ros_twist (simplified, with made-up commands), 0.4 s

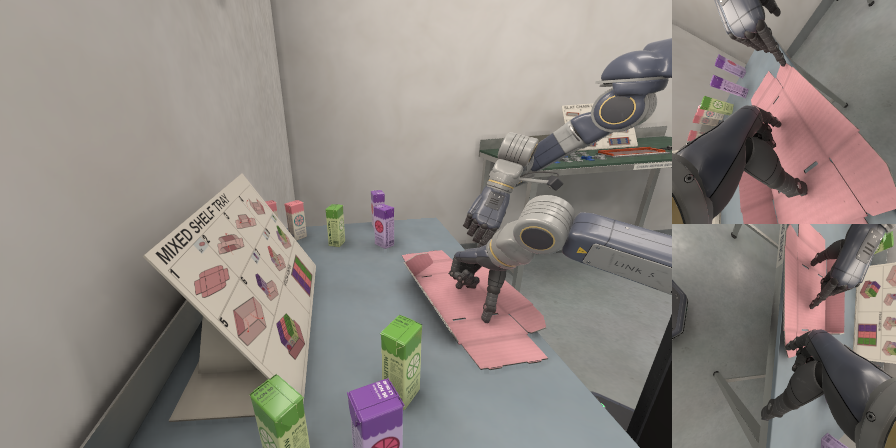R 410 -161 925, 7 -43 -90, 56 76 -32, 70, tips 15 -12 123, 16 102 125, 6 44 75, -10 40 67, -21 39 59. L 515 42 894, 26 1 -97, -3 100 0, 69, tips 17 11 122, 13 -101 125, 6 -43 74, -10 -40 67, -21 -39 60. Base. Camera 774 585 1293, 1 -93 -37, -100 2 -7

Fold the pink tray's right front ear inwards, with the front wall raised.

right_twist: {linear: {x: 0.095, y: 0.018, z: 0.015}, angular: {x: 0.10, y: 0.06, z: 0.03}}
right_gripper: {position: 0.072}
right_thumb: {thumb_x: 0.000, thumb_y: 0.000, thumb_z: 0.000}
right_index: {index_x: -0.001, index_y: 0.005, index_z: -0.002}
right_middle: {middle_x: 0.000, middle_y: 0.000, middle_z: 0.000}
right_ring: {ring_x: 0.000, ring_y: 0.000, ring_z: 0.000}
right_little: {little_x: 0.000, little_y: 0.000, little_z: 0.000}
left_twist: {linear: {x: 0.002, y: 0.000, z: -0.001}, angular: {x: 0.00, y: 0.00, z: 0.00}}
left_gripper: {position: 0.054}
left_thumb: {thumb_x: 0.000, thumb_y: 0.000, thumb_z: 0.000}
left_index: {index_x: 0.004, index_y: 0.001, index_z: 0.001}
left_middle: {middle_x: 0.000, middle_y: 0.000, middle_z: 0.000}
left_ring: {ring_x: 0.000, ring_y: 0.000, ring_z: 0.000}
left_little: {little_x: 0.000, little_y: 0.000, little_z: 0.000}
cmd_vel: {linear: {x: 0.000, y: 0.000}, angular: {z: 0.000}}
